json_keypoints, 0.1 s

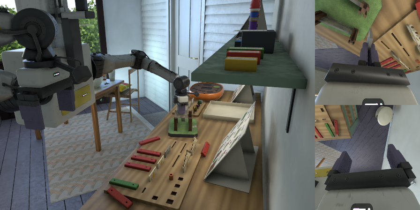R 312 -413 501, 0 0 -100, 0 -100 0, 94. L 425 512 165, 0 -1 -100, 45 -89 0, 5. Base. Camera 664 -821 690, -26 91 -34, 96 27 -2
{"right": {"points": [311.8, -413.4, 620.9, 311.9, -356.4, 500.9, 311.8, -470.4, 500.9]}, "left": {"points": [425.3, 512.3, 285.0, 430.9, 500.5, 165.1, 419.7, 522.7, 165.0]}, "base": [0.0, 0.0, 0.000]}

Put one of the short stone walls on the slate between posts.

{"right": {"points": [311.9, -413.4, 621.0, 311.9, -356.4, 501.0, 311.8, -470.4, 501.0]}, "left": {"points": [427.1, 533.0, 293.7, 430.3, 523.3, 173.8, 424.1, 542.4, 173.7]}, "base": [-0.1, 0.0, 0.000]}
